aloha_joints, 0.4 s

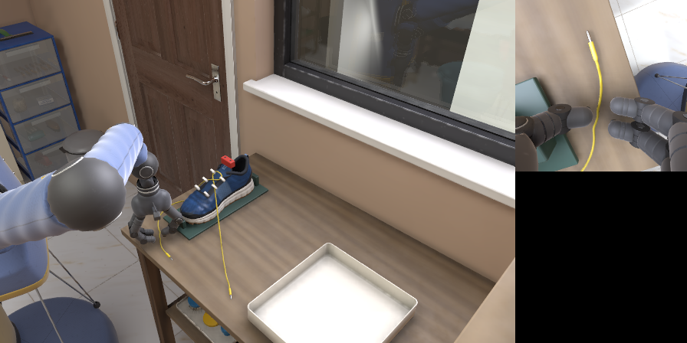R joints 139 47 -127 141 -67 21 3, 497 -245 18, 0 0 -100, -100 9 0, 18, tips 0 -21 158, 15 20 161, -15 19 160. Torso joints 399. Base. Camera 374 -1256 961, 33 74 -59, 91 -42 -2
[2.433, 0.821, -2.218, 2.469, -1.163, 0.370, 0.055, 0.12, 0.000, -0.021, 0.158, 0.015, 0.020, 0.161, -0.015, 0.019, 0.160, 0.399, 0.000, 0.000, 0.000]

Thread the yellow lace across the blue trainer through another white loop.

[2.407, 0.804, -2.200, 2.467, -1.149, 0.356, 0.245, 0.12, 0.000, -0.021, 0.159, 0.015, 0.020, 0.161, -0.015, 0.020, 0.160, 0.399, 0.000, 0.000, 0.000]
